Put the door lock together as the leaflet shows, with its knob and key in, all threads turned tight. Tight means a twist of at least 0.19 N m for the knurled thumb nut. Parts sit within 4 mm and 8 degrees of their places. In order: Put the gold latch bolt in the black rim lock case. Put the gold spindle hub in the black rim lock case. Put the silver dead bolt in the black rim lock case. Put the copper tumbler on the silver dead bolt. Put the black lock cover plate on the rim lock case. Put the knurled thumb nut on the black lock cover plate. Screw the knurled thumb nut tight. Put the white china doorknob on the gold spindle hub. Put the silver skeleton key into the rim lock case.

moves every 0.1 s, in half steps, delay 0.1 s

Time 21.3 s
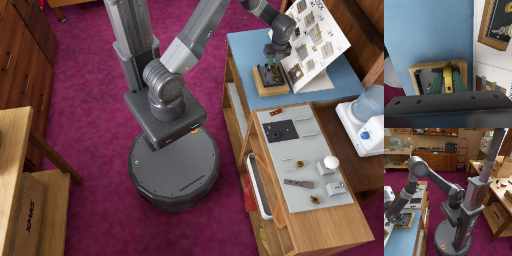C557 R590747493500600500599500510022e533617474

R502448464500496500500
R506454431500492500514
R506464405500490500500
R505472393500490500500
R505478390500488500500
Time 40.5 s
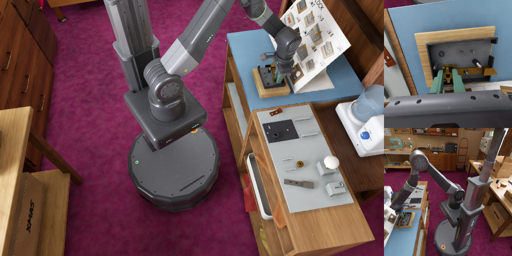C557 R592746471504600501489499599019e535612462

R501500498
R501502498
R498502499
hold
hold
R498502499
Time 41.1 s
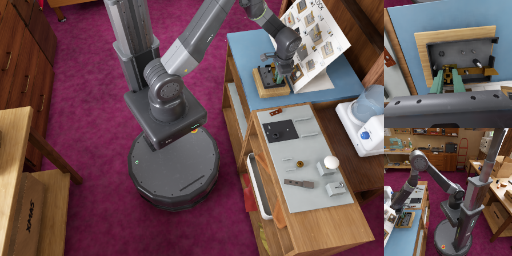C557 R592746471504600501489499599019e535612462

R498502499500500500510
hold
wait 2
R498496499
R498476499
R500452494
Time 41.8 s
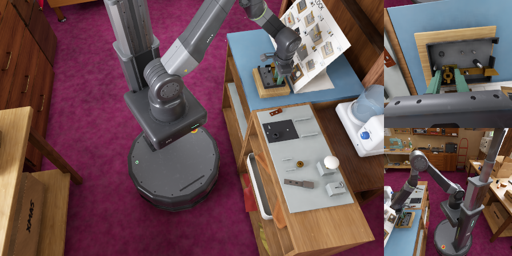C557 R592746471504600501489499599029e535612462

R500448466500502500500
R505460433500506500511
R506474407500508500500
R507484397499508502500
R505490393499508502500
